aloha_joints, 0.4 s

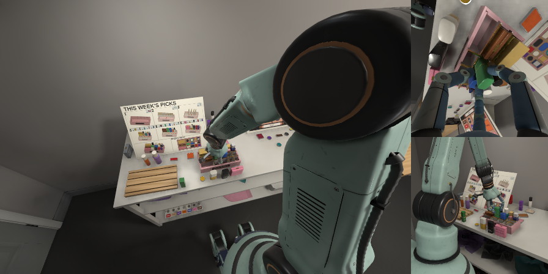R joints -12 13 128 -36 22 47, 400 40 106, 24 -15 -96, 97 -1 24, 32, tips 0 -19 147, 23 12 148, -24 13 148. Torso joints 249. Base. Camera 49 191 693, 62 -16 -77, -25 -97 0
[-0.211, 0.221, 2.238, -0.637, 0.389, 0.813, 0.23, 0.000, -0.019, 0.147, 0.023, 0.012, 0.148, -0.024, 0.013, 0.148, 0.249, 0.000, 0.000, 0.000]

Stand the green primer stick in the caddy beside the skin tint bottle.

[-0.210, 0.237, 2.243, -0.670, 0.370, 0.849, 0.12, 0.000, -0.019, 0.147, 0.019, 0.011, 0.147, -0.020, 0.012, 0.147, 0.249, 0.000, 0.000, 0.000]
